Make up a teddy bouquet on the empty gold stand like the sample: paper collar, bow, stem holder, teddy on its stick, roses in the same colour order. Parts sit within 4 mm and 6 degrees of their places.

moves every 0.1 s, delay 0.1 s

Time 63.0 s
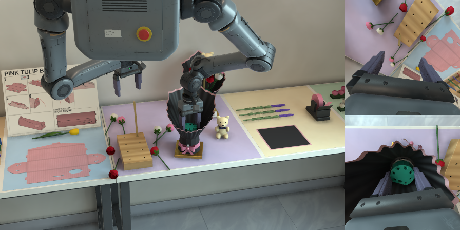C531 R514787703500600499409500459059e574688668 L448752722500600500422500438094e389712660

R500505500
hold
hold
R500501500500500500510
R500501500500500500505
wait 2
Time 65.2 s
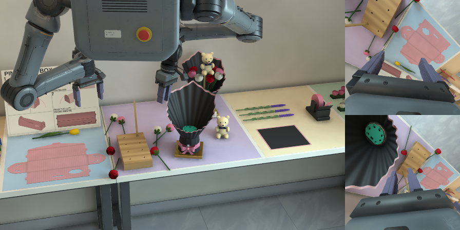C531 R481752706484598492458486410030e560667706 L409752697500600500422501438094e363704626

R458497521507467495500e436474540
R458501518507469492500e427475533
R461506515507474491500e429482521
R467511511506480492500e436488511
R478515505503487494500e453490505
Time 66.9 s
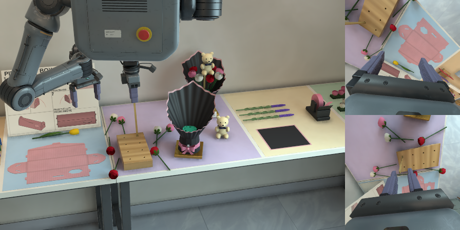C531 R455761718504600501522500403030e516658720 L408752697500600500422500438094e363704625

R501527500
R501524500
R501517500
R501511500
hold
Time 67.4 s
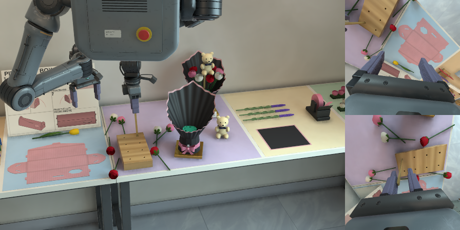C531 R455774718504600501522500403030e514664717 L407752697500600500422500438094e362704625

hold
R500500501500500500470
hold
hold
hold
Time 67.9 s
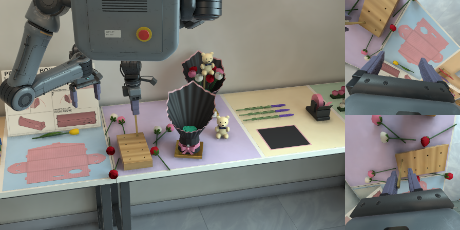C531 R455774718504600501522500403030e514665717 L407752697500600500422500438094e363704625

hold
hold
hold
hold
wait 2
R500496500
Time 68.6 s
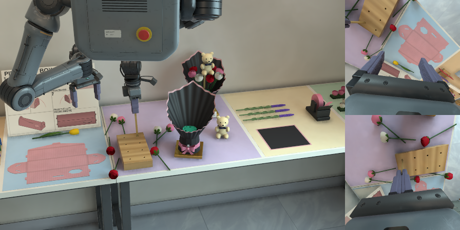C531 R455774718504600501522500403003e514665717 L407752697500600500422500438094e363704625

R500492500
R500487500
R500484500e501488505
R500484500
R500486500500500499500
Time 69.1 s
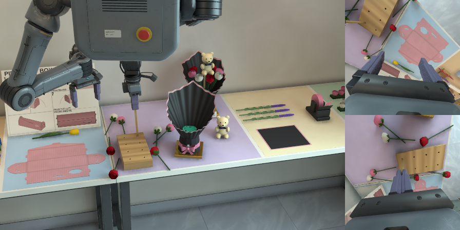C531 R456768718504600501522500403003e515660719 L408751697500600500422500438094e363704625

R500491499
R499496500
R500499500
hold
hold
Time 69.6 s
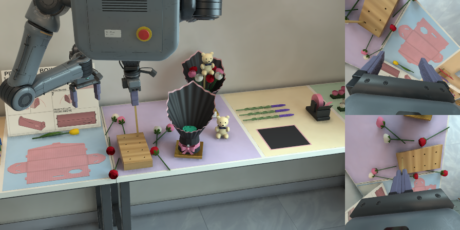C531 R456765718505600501522500403003e515659720 L407752697500600500422500438094e363704625

hold
hold
R501495497499500500500
R504488493496501501500
R512479487491501501500
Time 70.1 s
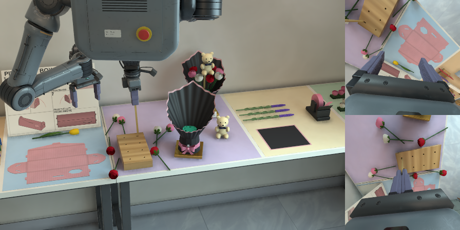C531 R456762716504600498522498402003e517658720 L407752697500600500422500438094e363704625

R520473480487502500500
R528468476485503500500e531479506
R535466476484504500500e535470506
R541467480485505499500e539466503
R544469484488505499500e542471498
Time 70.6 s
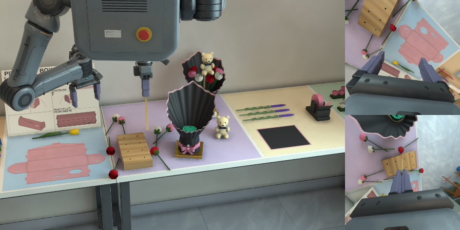C531 R473745704503596473516473405003e536645722 L408751697500600500422500438094e363704625

R546472489493506499500e547479492
R548476494496506499500e550480487
R549481499501507498500
R549487504506508498500
R546496507512508499500
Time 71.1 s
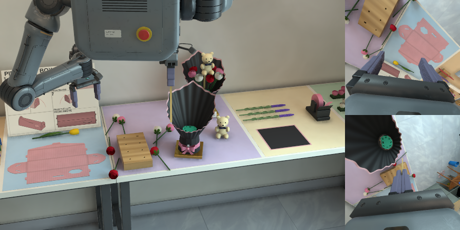C531 R499733702501596470503470405003e563634714 L407752697500600500422500438094e363704625

R542505510516508499500
R531515510517508499500
R520521508516506500500
R510523505512503500500
R504520503506501500500
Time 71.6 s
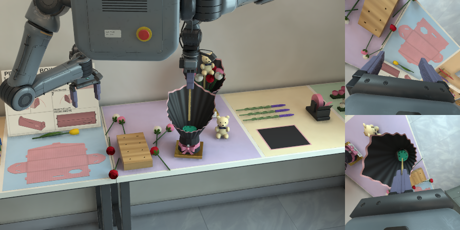C531 R514741706500600498491498400003e579637701 L408752697500600500422500438094e363704625

R501513502502501500500
R500506501
R500502500
R500501500
hold
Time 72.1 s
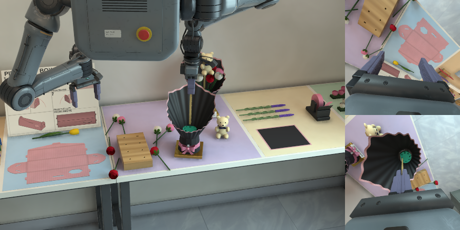C531 R514745706500600500490500401003e579640701 L407752697500600500422500438094e363704625

hold
R500503500501502500500
R500507501501505500500
R500512500
R500517500
R500518500
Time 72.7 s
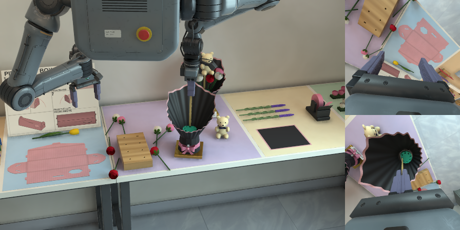C531 R514749707500600501485500401003e578643701 L408752697500600500422500438094e363704625

R501517500
R501512500
R500507500
R500503500
hold
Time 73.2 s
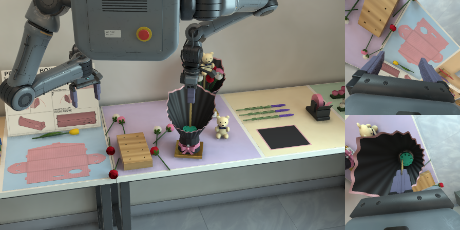C531 R515756707500600501485501401003e577646701 L407752697500600500422500438094e363704625

hold
R500500500500500500517
hold
hold
hold
hold
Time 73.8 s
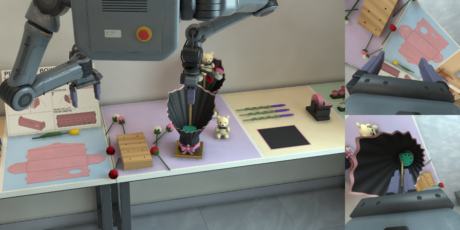C531 R515756707500600501485501401020e577646701 L407752697500600500422500438094e363704625

hold
R500499500 L501501499500500500460
R500493500 L505505495500502501460
R500486500 L510511490500506502460
R501477500499499500500 L517520484500510503500
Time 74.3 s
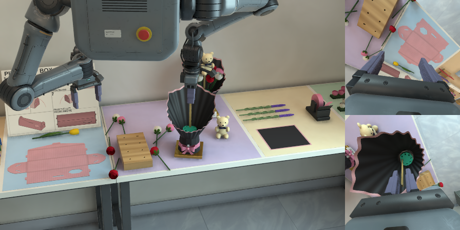C531 R515753707500600501485501401020e578645701 L410754695498600500419499441094e362704625

R504469501499497500500 L525527477500514503500
R511467503498490501500 L530530472500517503460
R518471505496483501524 L532531470500517504460
R527481512496476502500 L532532470499517504460
R534493520496470503500e517486481 L531532471499518504500
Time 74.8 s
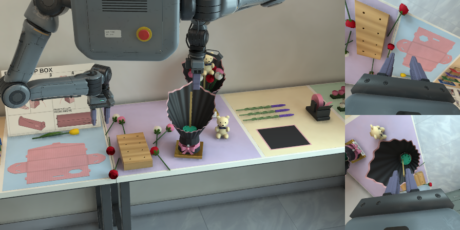C531 R522738710498600496511496401020e586634694 L425771680491600501405491469028e359703631

R538505525497468502500e511491487 L531534472498518504500
R537513530498469502500e505496494 L526535475498518504500
R534522533500469503500e499502501 L522538478498518504500
R532528533501468503500e495508505 L516540482498517504500e525509500
R528534533503467502500e492517508 L508536488498512503500e522504491
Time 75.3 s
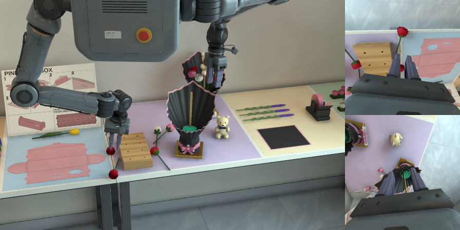C531 R542747726497600491565495424044e588634692 L438792666482598503402482503017e369709639

R523539532504466501500e488520512 L503530493498507501500e515502489
R518544529504465501500e484524514 L499519497499504500500e508503493
R513546528505465501500e482527514 L498508500500501500500
R508548522505468500500e480528513 L499503500
R504547517505471499500e480531509 L500501500
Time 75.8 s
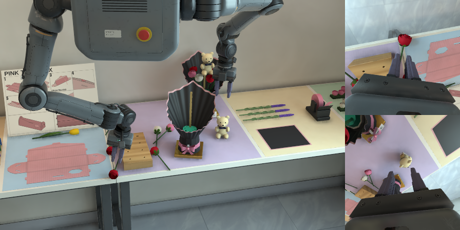C531 R552771741499600497598500479044e579647699 L439801664481598503402481510017e373710636

R501540511503480499500e481528507
R500531505502489500500
R499518502502495500500
R499508500
R499503500
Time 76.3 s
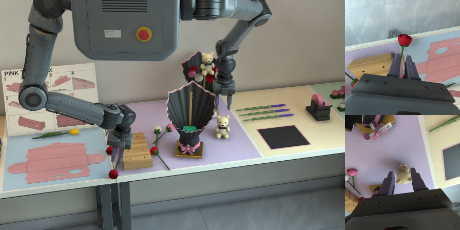C531 R553785744500600500600500499044e572657702 L439801664481598503402481509017e373710636

R500501500500500500500
hold
hold
hold
R500504499 L500505501
R500510499 L500510501
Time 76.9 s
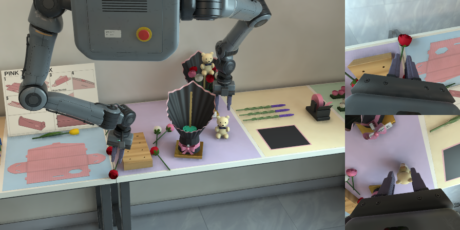C531 R553786744500600500600500499044e572657702 L439802665481598503402481509017e374710636

R500520498 L498514500
R500528499 L496517501
R499530500 L496517500
R499527500 L497516500
R500520500 L498512501
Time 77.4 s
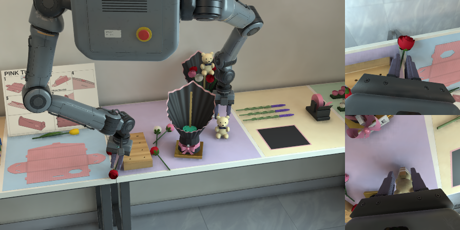C531 R553799744500600500600500499044e564668702 L437811665481598503402481509017e378711633

R500512500 L499507500
R501505501 L500503500
hold
hold
R500500500500500500467 L500500500500500500483
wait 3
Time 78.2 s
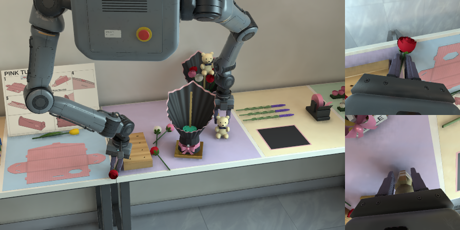C531 R553803744500600500600500500044e561671702 L437813665481598503402481509017e378711632

hold
hold
hold
hold
R500499500500500500494
hold
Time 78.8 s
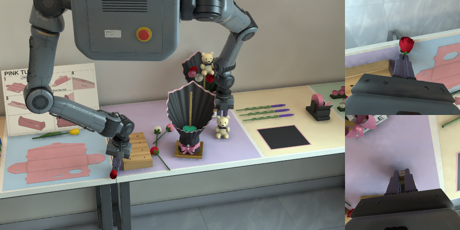C531 R553803744500600500600500500016e561671702 L437813665481598503402481509002e378711632

R500500500
hold
hold
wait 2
R501494499
R502486497499500500500
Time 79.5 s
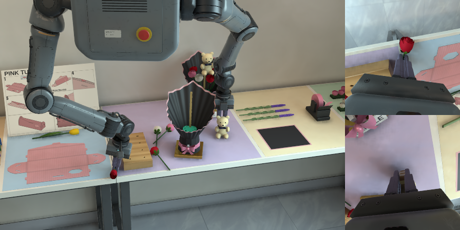C531 R553802744500600500600500500016e562670702 L437813665481598503402481509002e378711632

R507476493499500502500
R511467488498501503500
R515461480497501504500
R513458475497501506500
R510456473497502505500
